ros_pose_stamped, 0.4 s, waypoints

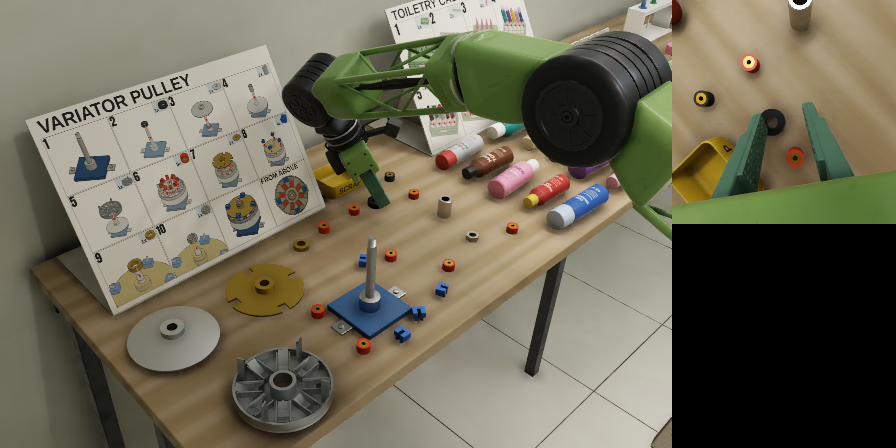R 1058 -218 827, -29 -35 -89, -77 64 0, 40. Base. Camera 486 640 1495, 50 -64 -58, -79 -62 0
pose: {position: {x: 1.0576, y: -0.2184, z: 0.8271}, orientation: {x: 0.413, y: -0.880, z: 0.099, w: 0.214}}
gripper: {position: 0.0400}
base: {forward: 0.0000, left: 0.0000, turn_left: 0.000}

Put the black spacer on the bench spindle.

pose: {position: {x: 1.0669, y: -0.2266, z: 0.8235}, orientation: {x: 0.413, y: -0.880, z: 0.099, w: 0.213}}
base: {forward: 0.0002, left: 0.0000, turn_left: 0.000}
